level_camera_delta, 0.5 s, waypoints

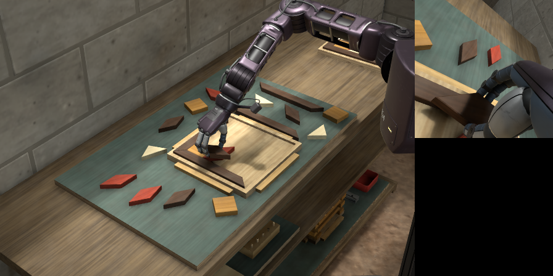R 5 1016 1322, 0 100 -1, -82 -1 -58, 35, tips 13 16 104, 20 64 105, 5 64 105, -8 35 47, -18 35 43. Base. Camera 1924, -1 60 80, 100 1 0

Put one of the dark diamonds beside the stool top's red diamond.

R519514588500470500485t501511498i499494499m500494499r499501499l500500500
